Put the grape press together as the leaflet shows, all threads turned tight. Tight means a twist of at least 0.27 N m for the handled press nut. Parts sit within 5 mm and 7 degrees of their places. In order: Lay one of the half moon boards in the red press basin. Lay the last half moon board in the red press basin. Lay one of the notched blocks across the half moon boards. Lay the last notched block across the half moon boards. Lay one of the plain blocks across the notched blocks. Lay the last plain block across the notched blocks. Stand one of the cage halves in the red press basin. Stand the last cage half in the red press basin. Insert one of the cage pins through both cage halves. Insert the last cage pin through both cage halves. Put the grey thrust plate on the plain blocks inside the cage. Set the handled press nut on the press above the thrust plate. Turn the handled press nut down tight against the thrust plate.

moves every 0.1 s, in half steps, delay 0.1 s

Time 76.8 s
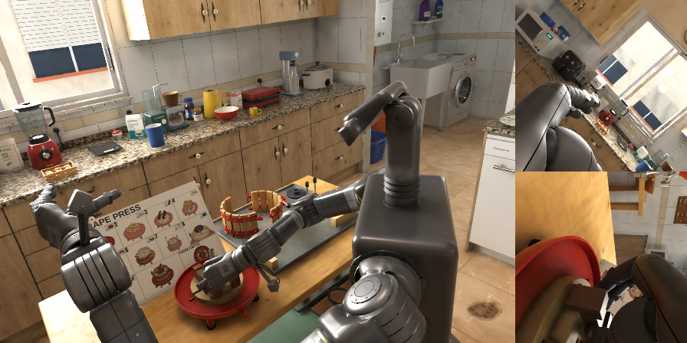C524 R452674457455569557421499439020t515529624i524564625m506564626r490543556l478542551e530653512 L416565398501498600599516500096t515512623i521394624m504394625r487393622l472396602e471641329

R503498501
Re499492504
hold
hold
Rt502520494i499490497m499490496
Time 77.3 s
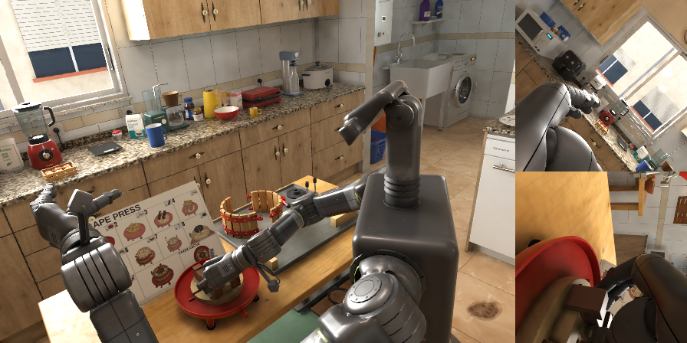C524 R452674457455569557421499439020t515529624i524564625m506564626r490543556l478542551e530652512 L416565398501498600599516500096t515512623i521394624m504394625r487393622l472396602e471640329

Rt501507498i500497499m500497499
Rt500499500i500501500m500501500
Rt500499500i500501500m500501500
Rt500499500i500502500m500502500
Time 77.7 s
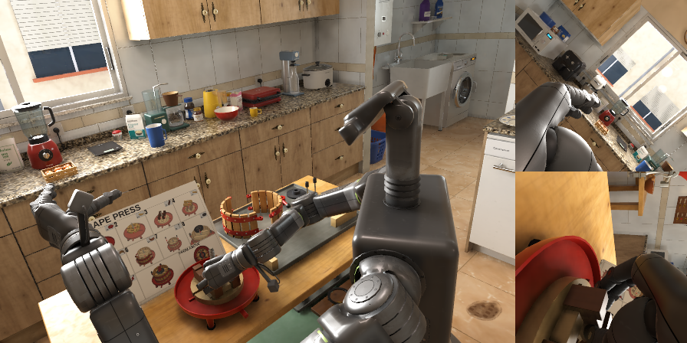C524 R452674457455569557421499439022t515527624i524565625m506565626r490543556l478542551e530652512 L416566398501498600599516500096t515512623i521394624m504394625r487393622l472396602e471641329

Rt500498500i500502500m500502500
Rt500495500i500506500m500506500r500499501l500499501
Rt500495500r500497503
Rm500504499r500498506l501498505
Rt500499500r500499504l501499504
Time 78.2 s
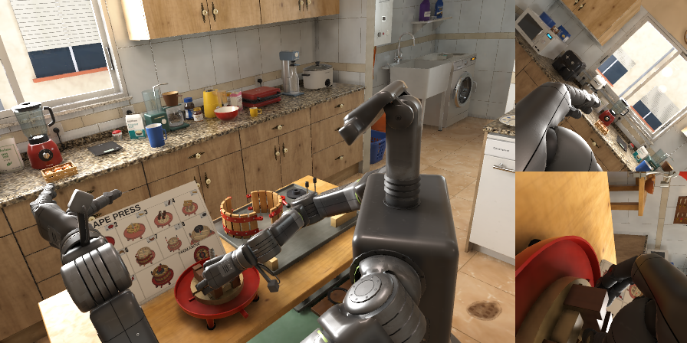C524 R452674457455569557421499439033t514523624i524570625m506571626r490541557l478541552e530652512 L416565398501498600599516500096t515512623i521394624m504394625r487393622l472396602e471641329

R503496501r500500503l501498504
R503482501r500500502l501498503
R505462502r500500502l501499503
R509440507498500501500r500500502l500500502
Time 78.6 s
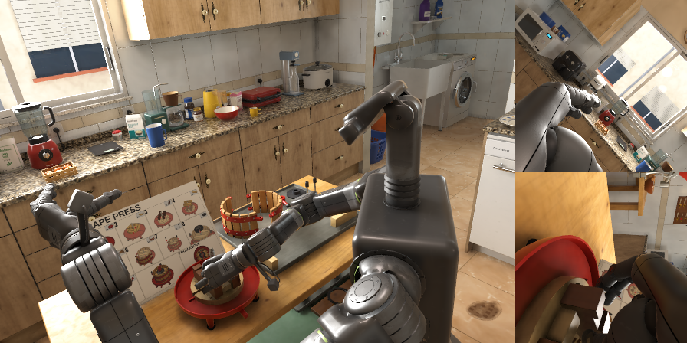C524 R452673457455569557421499439035t514522624i524572625m506572625r490540562l479538556e530651512 L416565398501498600599516500096t515512623i521394624m504394625r487393622l472396602e471641329

R516424515497500499500r500500502
R525408529r500500502l500501501
R533398537497500497500r500500502
R542402546497500497500e511446543
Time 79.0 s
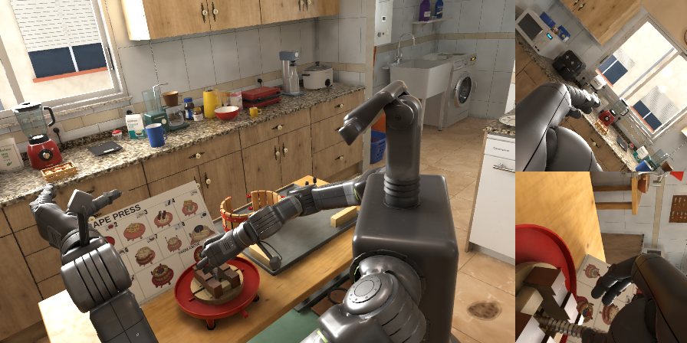C524 R455656461455570556421499439035t514522624i524572625m506572625r490540565l479539559e529645515 L416565398501498600599516500096t515512623i521394624m504394625r487393622l472396602e471641329

R549420554494500496500l500500501
R557474564494500496500
R564526571494500494500
R564564571495500493500
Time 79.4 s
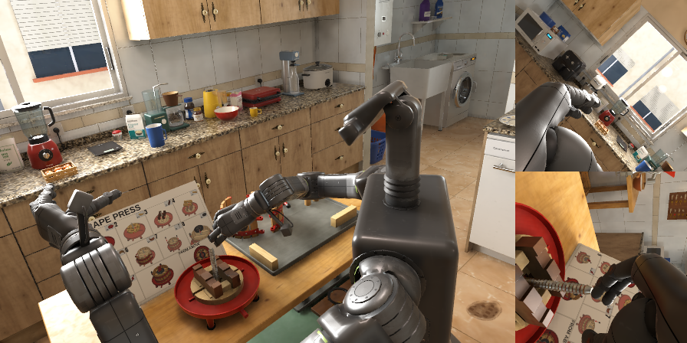C524 R465646472457573553421498438035t514522624i524572625m506572625r490540566l479539560e535637525 L416566398501498600599516500096t515512623i521394624m504394625r487393622l472396602e471641329

R560576567494500494500
R558580566494500496500
R557578564494500496500
R557578564496500495500
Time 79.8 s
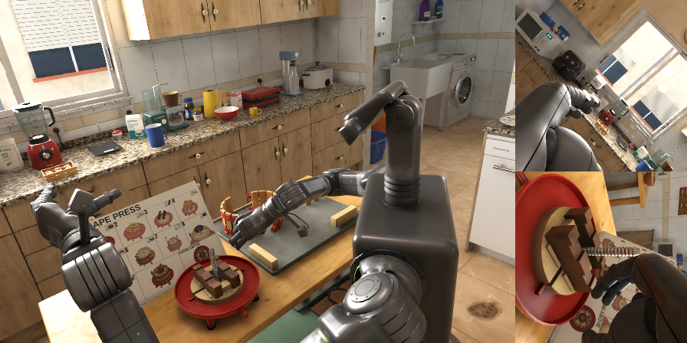C524 R476659484460577550421499438035t514522624i524572625m506572625r490540566l479539560e559641536 L416565398501498600599516500096t515512623i521394624m504394625r487393622l472396602e471641329

R556576561496500495500
R549568554496500495500
R542554545494500496500
R529540532
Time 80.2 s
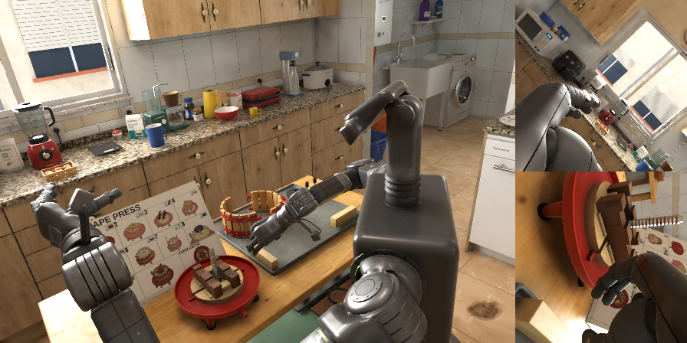C524 R488676498463580547421500438035t514522624i524572625m506572625r490540566l479539560e582638541 L416565398501498600599516500096t515512623i521394624m504394625r487393622l472396602e471641329

R520526520
R510514509
R504504505
hold
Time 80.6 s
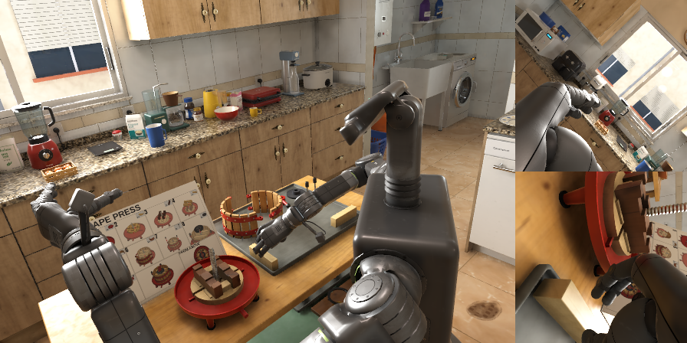C524 R492682502463581546421499438035t514522624i524572625m506572625r490540566l479539560e590634542 L416565398501498600599516500096t515512623i521394624m504394625r487393622l472396602e471641329

hold
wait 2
R499498498
hold
R499498498
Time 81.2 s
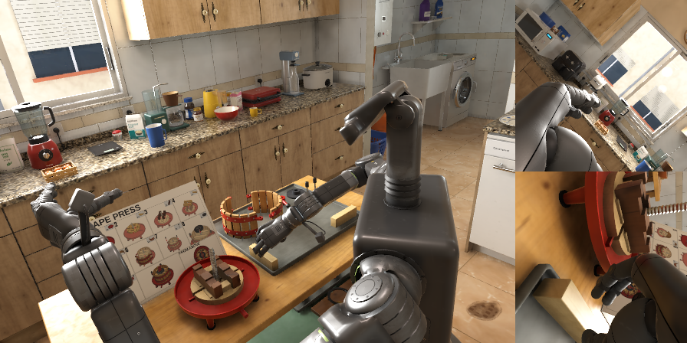C524 R491682502463581546421499438035t514522624i524572625m506572625r490540566l479539560e590634542 L416565398501498600599516500096t515512623i521394624m504394625r487393622l472396602e471641329

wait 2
R502498499
R502502499
R499512498499502498500
R499522498
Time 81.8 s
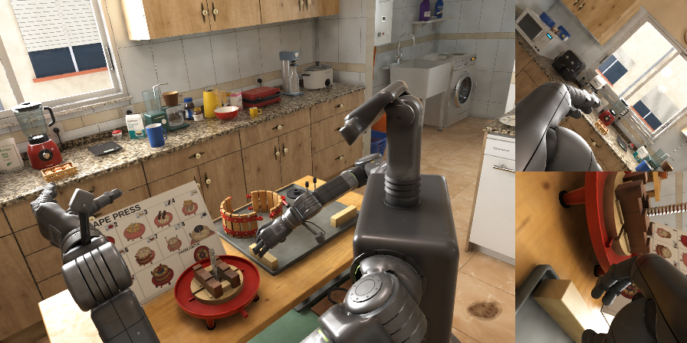C524 R491682502463581546421499438035t514522624i524572625m506572625r490540566l479539560e590635542 L416565398501498600599516500096t515512623i521394624m504394625r487393622l472396602e471641329

R499528498
R500528500
R501522497
R502512499
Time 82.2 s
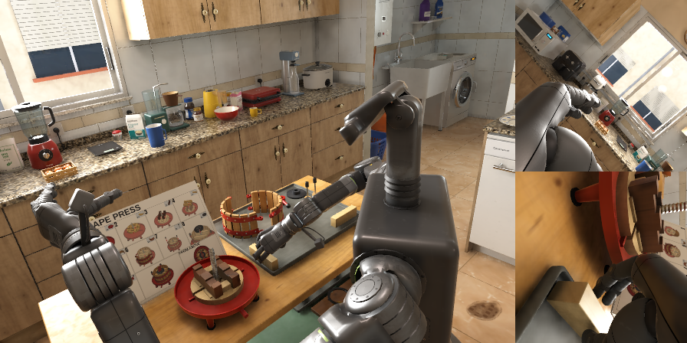C524 R491687501464581546421500439035t514522624i524572625m506572625r490540566l479539560e589637541 L416565398501498600599516500096t515512623i521394624m504394625r487393622l472396602e471641329

hold
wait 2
Rt501505500i500495500m500496500
hold
Rt500505500i500494500m500496500
